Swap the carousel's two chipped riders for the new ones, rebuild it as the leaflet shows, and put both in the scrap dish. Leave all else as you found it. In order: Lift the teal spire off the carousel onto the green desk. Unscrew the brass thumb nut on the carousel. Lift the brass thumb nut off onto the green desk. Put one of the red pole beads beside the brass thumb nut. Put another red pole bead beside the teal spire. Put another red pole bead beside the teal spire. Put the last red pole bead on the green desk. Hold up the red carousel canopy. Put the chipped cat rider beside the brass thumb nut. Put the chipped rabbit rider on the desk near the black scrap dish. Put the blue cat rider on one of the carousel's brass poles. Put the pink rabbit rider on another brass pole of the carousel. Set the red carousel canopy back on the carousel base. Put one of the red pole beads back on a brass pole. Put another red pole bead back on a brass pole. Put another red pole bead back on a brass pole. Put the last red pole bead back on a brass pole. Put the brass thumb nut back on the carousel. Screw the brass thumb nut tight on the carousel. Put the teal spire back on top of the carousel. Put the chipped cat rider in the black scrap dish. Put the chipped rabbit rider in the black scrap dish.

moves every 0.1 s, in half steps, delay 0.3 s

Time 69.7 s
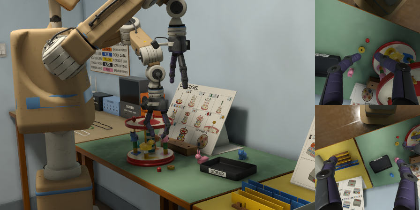C511 R514547611500600500475500597126t500426646i500574647e491475562 L496599667501600500418501557029t500523646i500478646e468501707

L518476601501578502500e471476545
L517490603500586500500e476486541
L516498589500580500500e482502536
L512500569500564500500e491518530
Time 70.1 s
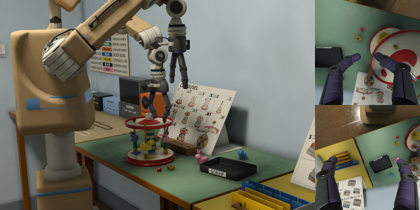C511 R514547611500600500475500597126t500426646i500574647e491475563 L499588680500600500430500572029t500523646i500477646e462494714

L506500541502540499500e499520518
L501498517502518499500
hold
hold
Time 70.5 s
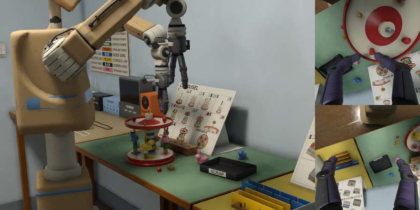C511 R514547611500600500475500597126t500426646i500574647e491475563 L503587701500600499484501599029t500523646i500477646e457494725

L498498496
L498508496
L498528494
L498538494502500499500
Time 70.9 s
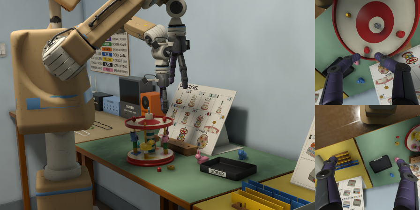C511 R514547611500600500475500597126t500426646i500574647e491475563 L503588703500600499488501599029t500523646i500477646e457495725

L498534496
L499522498
L497508499500500500500
hold
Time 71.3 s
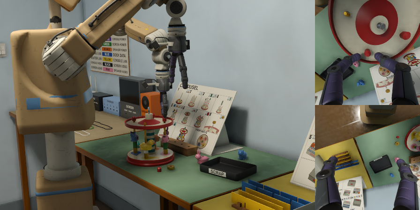C511 R514547611500600500475500597126t500426646i500574647e491475563 L503593702500600500488500599029t500523646i500477646e459498724

hold
Lt500495500i500504500
L497498499
Lt500495500i500504500
Lt500495500i500504500
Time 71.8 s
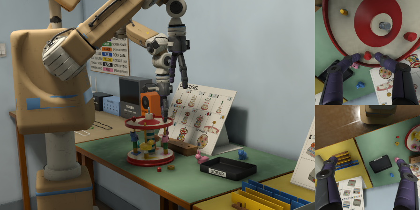C511 R514547611500600500475500597126t500426646i500574647e491475563 L503596702500600500488500599029t500523646i500477646e460500724

Lt500495500i500504500
Lt500495500i500504500
Lt500495500i500505500
Lt500498499i500504499
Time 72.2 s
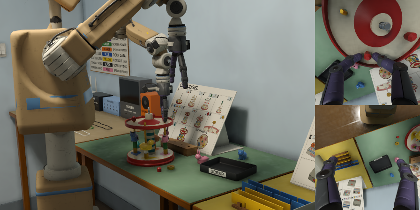C511 R514547611500600500475500597126t500426646i500574647e491475563 L503596702500600500488500599019t500517646i500482646e460500724

Lt500495497i500510496
Lt500491495i500516493
L498498494t500490495
L496496491t500489496i500515494
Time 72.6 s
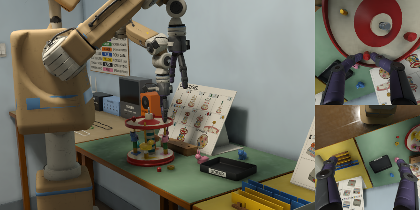C511 R514547611500600500475500597126t500426646i500574647e491475563 L503596702500600500488500599013t500514646i500484647e460500724

L495496487t500490496
L495496489
L496496491
L497494493
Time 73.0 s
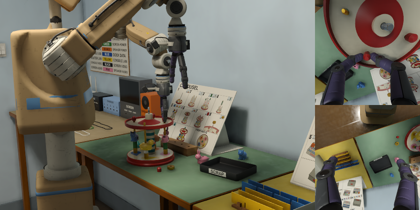C511 R514547611500600500475500597126t500426646i500574647e491475563 L503596701500600500488500599012t500513645i500485646e460500724

L498490494
L498488494
L497488497
L498492501
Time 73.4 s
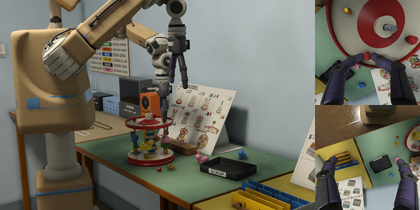C511 R514547612500600500475500597126t500426646i500574647e491475563 L502596700500600500488500599012t500514646i500485646e460500724

L500494504
L501494508
hold
L499496503
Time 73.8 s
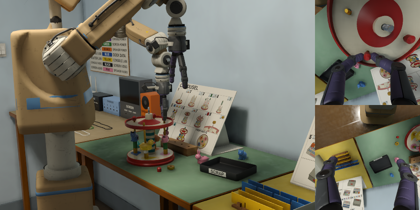C511 R514547611500600500475500597126t500426646i500574647e491475562 L503595701500600500488500599011t500514646i500486646e460499724

hold
hold
hold
L496484500500502500500
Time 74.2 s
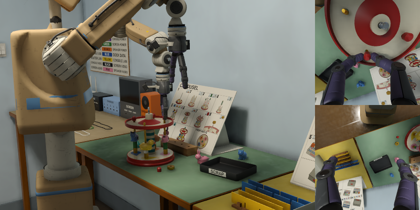C511 R514547611500600500475500597126t500426646i500574647e491475563 L503594702500600500488500599011t500514646i500486646e459499724

L493470505500506500500
L485466526500516500500
L473470550500526500500e470488537
L464476574500536500500e458492550
L458484587500542500500e453494552
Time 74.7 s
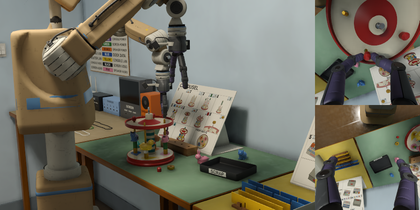C511 R514547611500600500475500597126t500426646i500574647e491475563 L503592703500600500490500600011t500514646i500486646e458497725

L454488593501544502500e449504554
L455492590501544502500e449510549
L455498590503544501500e451508542
L459504584502542499500e456512536
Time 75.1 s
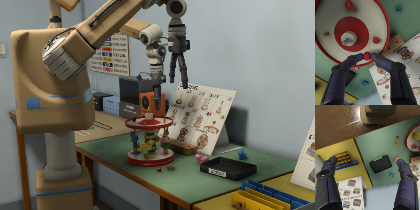C511 R514547611500600500475500597126t500426646i500574647e491475562 L494587720501600500520500598011t500514646i500486646e445495739

L465526571500534500500e469528530
L472552553501524502500e485546526
L483576531503514501500e502558516
L491592515e509568511
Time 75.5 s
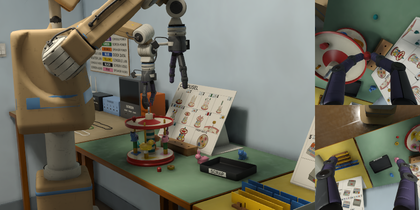C511 R514547612500600500475500597126t500426646i500574647e491475562 L486587738501600499547500588011t500514646i500486646e436497746

L496600502e514572507
L498598496e520570500
L498600496
L498596496
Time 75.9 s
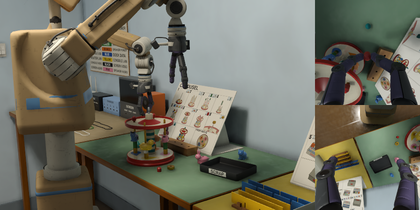C511 R514547611500600500475500597126t500426646i500574647e491475562 L482606747499600500557501582011t500514646i500486646e435513751

L500584496
L500568496
L500548494
L500526496
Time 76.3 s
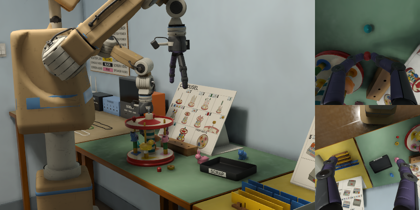C511 R514547612500600500475500597126t500426646i500574647e491475562 L482628747499600500557501582011t500514646i500486646e440526749

L498510496
hold
L498498496
hold
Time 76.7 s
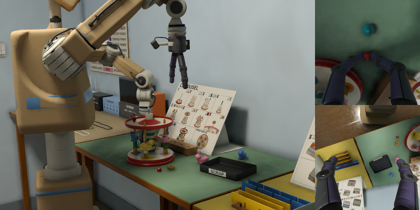C511 R514547611500600500475500597126t500426646i500574647e491475562 L482638747499600500557500582011t500514645i500486646e441531747

Lt500492497i500511496
Lt500497499i500504499
Lt500501500i500499500
Lt500503500i500497500
Lt500505500i500495500
Lt500509500i500492500
Lt500510501i500491501
Lt500509501i500491501
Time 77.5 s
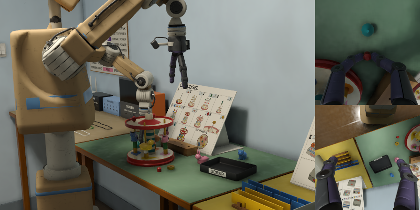C511 R514547611500600500475500597126t500426646i500574647e491475563 L482638746500600500557500582015t500515645i500484646e441531747

L498494496t500507501i500493501
L498476496i500494501
L499450498500502500500t500499500i500502500
L497422499500516500500t500492498i500512497
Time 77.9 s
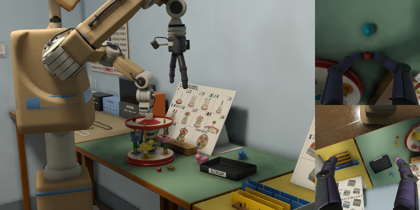C511 R514547611500600500475500597126t500426646i500574647e491475563 L482638746500600500557500582029t500524645i500478646e441531747

L497402497500530500500t500496500i500504500
L498396496500538500500t500497499i500504499
L500394496500542500500t500501501i500496501e490436502
L502394488499542503500
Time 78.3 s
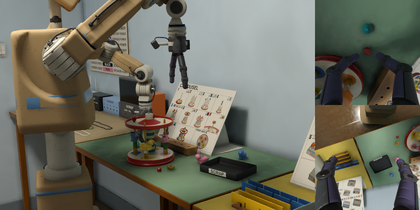C511 R514547612500600500475500597126t500426646i500574647e491475562 L482629746500600500561500579032t500525646i500477646e439525749

L504394479499542503500t500501501
L509404459501542502500
L517418441501542502500
L522442423501540502500
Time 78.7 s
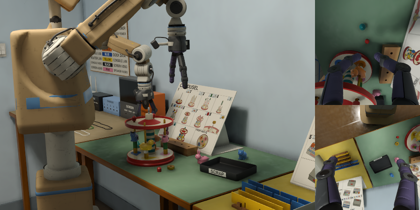C511 R514547612500600500475500597126t500426646i500574647e491475562 L483606746501600500582499557028t500523646i500478646e434511751

L526464413499538503500
L521484426499532503500
L514496446500522500500
L507498471500512500500
